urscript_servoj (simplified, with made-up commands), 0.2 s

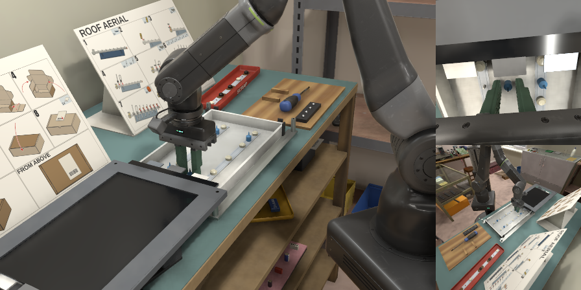R joints -59 35 95 0 50 110, 347 354 21, 0 0 -100, 77 63 0, 22. Torso joints 354. Base. Camera -507 599 549, 83 -30 -47, -36 -93 -4
servoj([-1.0320, 0.6090, 1.6613, 0.0022, 0.8655, 1.9149])
rq_move(205)
set_torso([0.354])
set_base([0.000, 0.000, 0.0000])

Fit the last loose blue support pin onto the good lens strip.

servoj([-1.0329, 0.6081, 1.6615, 0.0022, 0.8661, 1.9158])
rq_move(218)
